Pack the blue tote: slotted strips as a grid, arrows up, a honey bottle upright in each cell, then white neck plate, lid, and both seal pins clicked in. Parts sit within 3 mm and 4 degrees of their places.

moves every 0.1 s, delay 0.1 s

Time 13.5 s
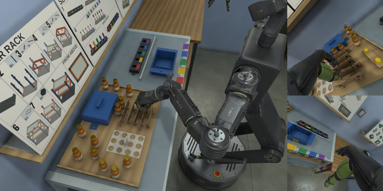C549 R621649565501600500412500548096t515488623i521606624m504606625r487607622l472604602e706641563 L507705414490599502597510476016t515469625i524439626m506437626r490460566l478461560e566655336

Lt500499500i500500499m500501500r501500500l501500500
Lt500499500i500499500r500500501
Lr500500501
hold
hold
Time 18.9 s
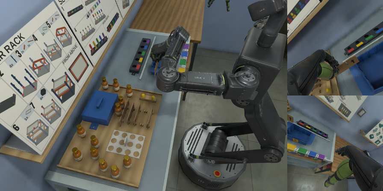C549 R621650565501600500412500548096t515488623i521606624m504606625r487607622l472604602e706641563 L527690494494600501597506477000t515461624i524447626m506447626r490458558l479459553e532652414

L514501548
L513506546500500500500e515499546
L512511541500500500500
L508515526
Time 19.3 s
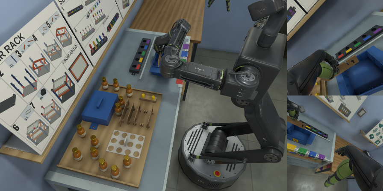C549 R621650565501600500412500548096t515488623i521606624m504606625r487607622l472604602e706641563 L531692513495600500597505477000t515461624i524447626m506447626r490458558l479459553e536652430

L503517509501500500500
L500512500
L500504498
hold
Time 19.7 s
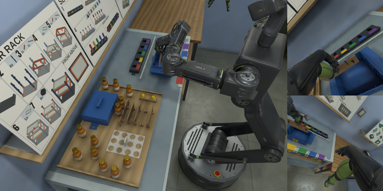C549 R621650565501600500412500548096t515488623i521606624m504606625r487607622l472604602e706641563 L533698518495600501597505477000t515461624i524447626m506447626r490458558l479459553e539655436

hold
hold
hold
hold
L501498497
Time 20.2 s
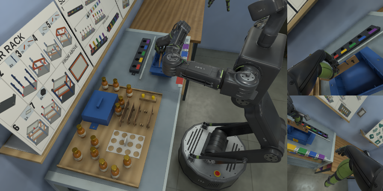C549 R621650565501600500412500548096t515488623i521606624m504606625r487607622l472604602e706641563 L533698518495600501597505477000t515461624i524447626m506447626r490458558l479459553e539656436

hold
hold
L500499499
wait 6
L501500503
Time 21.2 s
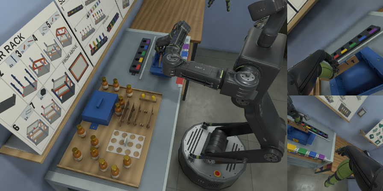C549 R621650565501600500412500548096t515488623i521606624m504606625r487607622l472604602e706641563 L533698517495600501597505477000t515461624i524447626m506447626r490458558l479459553e539656436

L502502508500501501500
L503503510
L503503510500501501500
L502502509501502502500
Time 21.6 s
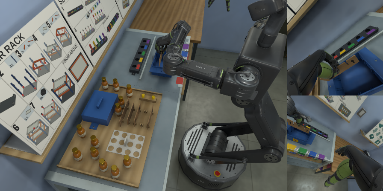C549 R621650565501600500412500548096t515488623i521606624m504606625r487607622l472604602e706641563 L533699521494600501597506476000t515461624i524447626m506447626r490458558l479459553e541656440

L503503508
L502505504
L501507501
L500504499
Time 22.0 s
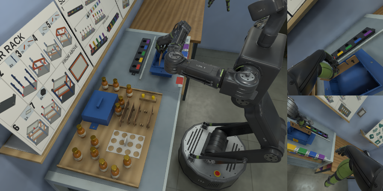C549 R621650565501600500412500548096t515488623i521606624m504606625r487607622l472604602e706641563 L534701524492600502596508475000t515461624i524447626m506447626r490458558l479459553e542657442

hold
hold
L501500499500501501500
L500501500
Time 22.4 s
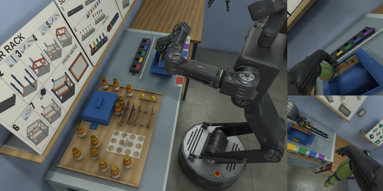C549 R621650565501600500412500548096t515488623i521606624m504606625r487607622l472604602e706641563 L534702524492600502596508474000t515461624i524447626m506447626r490458558l479459553e542658442

L500503500
L500504499
L501506498
L501506498
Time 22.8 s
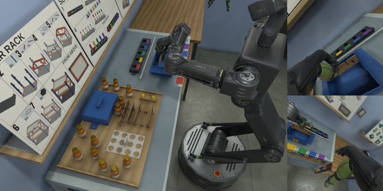C549 R621650565501600500412500548096t515488623i521606624m504606625r487607622l472604602e706641563 L534704525492600502596509474000t515461624i524447626m506447626r490458558l479459553e542659442

hold
hold
hold
L500504498t501490496i499504498m499505497e500498500
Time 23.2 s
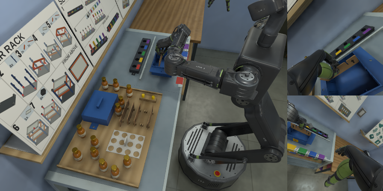C549 R621650565501600500412500548096t515488623i521606624m504606625r487607622l472604602e706641563 L534706525492600502596509474000t515461624i524447626m506447626r490458558l479459553e542660442

L500510498501499500500t501486495i499506498m499507497r500500499l500500499e501502502
L500515498t501486495
L501519499m500507497r500499498l500500498
L501521499i498507497
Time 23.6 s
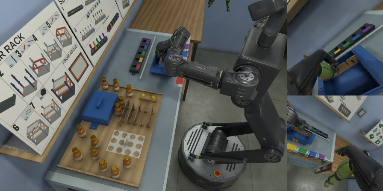C549 R621650565501600500412500548096t515488623i521606624m504606625r487607622l472604602e706641563 L534712525492600502596509475000t515460624i524447626m506447626r490458558l478459552e542663442

L501521499l500499499
L500517498
L500510498
L500504499
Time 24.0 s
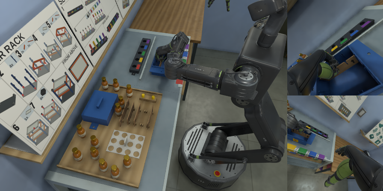C549 R621650565501600500412500548096t515488623i521606624m504606625r487607622l472604602e706641563 L534719525492600502596509474000t515460624i524447625m507448626r490457557l478458551e543666442

hold
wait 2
Lt501493498i499503499m499504498
Lt501500500i500501500m500501500
Lt500502500i500498500m500498500
